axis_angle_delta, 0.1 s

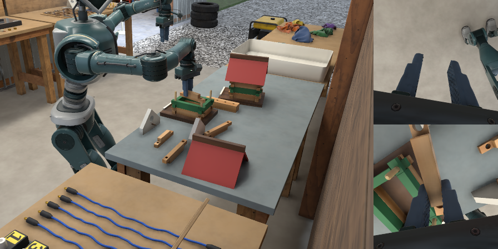R 471 -96 163, 5 -6 -100, -74 -68 0, 17. L 368 376 282, -1 0 -100, -50 -87 0, 35. Base. Camera 364 -1481 736, 7 88 -47, 100 -6 4

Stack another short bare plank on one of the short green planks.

right position: 3.7 3.2 2.5; rotation: 0.08 -0.02 -1.00 24.6; gripper: 0.0
left position: 0.0 0.0 0.0
base: 0.0 0.0 0.0
